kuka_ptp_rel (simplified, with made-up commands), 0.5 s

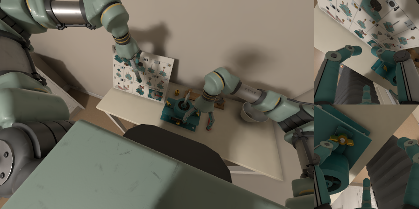R joints 72 26 -83 107 -132 120 36, 386 -83 119, -26 -2 -96, -96 -8 26, 121, tips 0 -66 147, 61 35 147, -61 35 147. L joints 117 60 -109 123 -124 98 13, 471 305 299, 32 6 -95, 90 -34 28, 78, tips 0 19 146, 17 -10 147, -90 -52 134. Torso joints 480. Base. Camera 90 28 641, 49 20 -85, 37 -93 0

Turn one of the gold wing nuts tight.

R: PTP_REL {A1 0.01, A2 -0.03, A3 0.00, A4 0.08, A5 -0.02, A6 0.02, A7 0.10}
R: GRIP(126.9)
R: SET_thumb({thumb_x 0.0, thumb_y -3.6, thumb_z -0.5})
L: PTP_REL {A1 0.03, A2 0.10, A3 0.00, A4 0.08, A5 -0.01, A6 0.01, A7 -0.01}
L: GRIP(78.5)
